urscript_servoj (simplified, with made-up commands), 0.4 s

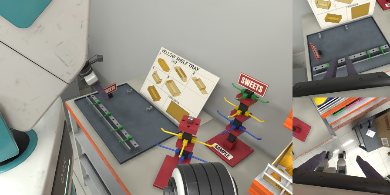R joints 102 40 -78 123 -71 101 -84, 334 -134 276, 0 0 -100, -17 -98 0, 128. L joints 100 136 -101 108 87 -63 -11, 211 656 126, 42 12 -90, 29 -96 0, 30. Torso joints 387. Base. Camera 239 -263 763, 16 80 -58, 99 -17 4
right: servoj([1.7862, 0.6953, -1.3585, 2.1435, -1.2373, 1.7667, -1.4671])
right: rq_move(0)
left: servoj([1.7509, 2.3720, -1.7685, 1.8878, 1.5135, -1.1018, -0.1955])
left: rq_move(196)
set_torso([0.387])
set_base([0.000, 0.000, 0.0000])

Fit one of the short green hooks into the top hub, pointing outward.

right: servoj([1.7859, 0.6954, -1.3589, 2.1430, -1.2381, 1.7667, -1.4679])
left: servoj([1.8007, 2.3382, -1.8776, 1.6295, 1.5066, -1.0357, -0.2605])
set_base([0.000, 0.000, 0.0002])
